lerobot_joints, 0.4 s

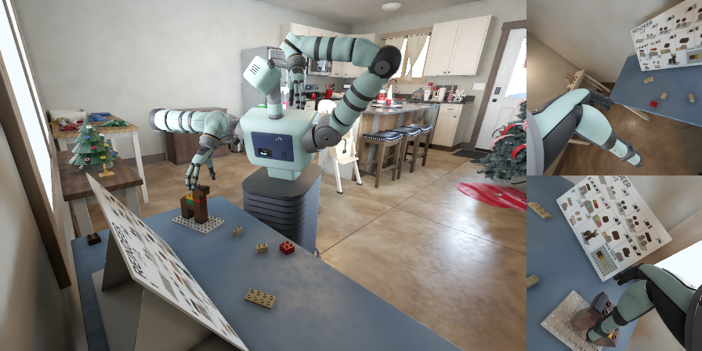R joints 109 57 -70 122 104 -116 133, 527 -81 899, 0 -1 -100, 99 -10 0, 81, tips 13 -10 103, 20 89 104, 5 89 106. L joints 171 72 -82 123 -122 155 -129, 330 152 1136, 0 0 -100, -82 -57 0, 81, tips 13 10 103, 18 -89 104, 3 -90 105. Torso joints 102. Base. Camera 1114 412 1194, -85 -40 -34, -43 90 0
{"right_j1.pos": 109.4, "right_j2.pos": 56.8, "right_j3.pos": -69.7, "right_j4.pos": 122.4, "right_j5.pos": 103.7, "right_j6.pos": -116.2, "right_j7.pos": 133.0, "right_grip.pos": 100, "right_thumb_x.pos": 12.7, "right_thumb_y.pos": -10.2, "right_thumb_z.pos": 103.3, "right_index_x.pos": 19.6, "right_index_y.pos": 89.1, "right_index_z.pos": 104.3, "right_middle_x.pos": 5.4, "right_middle_y.pos": 88.8, "right_middle_z.pos": 105.5, "left_j1.pos": 170.5, "left_j2.pos": 71.9, "left_j3.pos": -82.0, "left_j4.pos": 123.2, "left_j5.pos": -122.2, "left_j6.pos": 154.8, "left_j7.pos": -129.1, "left_grip.pos": 100, "left_thumb_x.pos": 12.7, "left_thumb_y.pos": 10.3, "left_thumb_z.pos": 103.3, "left_index_x.pos": 17.8, "left_index_y.pos": -89.0, "left_index_z.pos": 104.3, "left_middle_x.pos": 3.4, "left_middle_y.pos": -89.5, "left_middle_z.pos": 105.2, "t1.pos": 102.2, "forward.pos": 0.0, "left.pos": 0.0, "turn_left.pos": 0.0}

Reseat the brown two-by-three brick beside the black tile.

{"right_j1.pos": 107.9, "right_j2.pos": 60.7, "right_j3.pos": -66.6, "right_j4.pos": 124.1, "right_j5.pos": 105.3, "right_j6.pos": -116.8, "right_j7.pos": 130.5, "right_grip.pos": 86, "right_thumb_x.pos": 12.7, "right_thumb_y.pos": 0.2, "right_thumb_z.pos": 104.3, "right_index_x.pos": 20.0, "right_index_y.pos": 80.6, "right_index_z.pos": 105.4, "right_middle_x.pos": 5.3, "right_middle_y.pos": 81.4, "right_middle_z.pos": 105.6, "left_j1.pos": 170.2, "left_j2.pos": 71.9, "left_j3.pos": -81.8, "left_j4.pos": 123.3, "left_j5.pos": -122.2, "left_j6.pos": 154.7, "left_j7.pos": -128.9, "left_grip.pos": 100, "left_thumb_x.pos": 12.7, "left_thumb_y.pos": 10.3, "left_thumb_z.pos": 103.3, "left_index_x.pos": 17.8, "left_index_y.pos": -89.0, "left_index_z.pos": 104.3, "left_middle_x.pos": 3.4, "left_middle_y.pos": -89.5, "left_middle_z.pos": 105.2, "t1.pos": 102.8, "forward.pos": 0.0, "left.pos": 0.0, "turn_left.pos": 0.0}
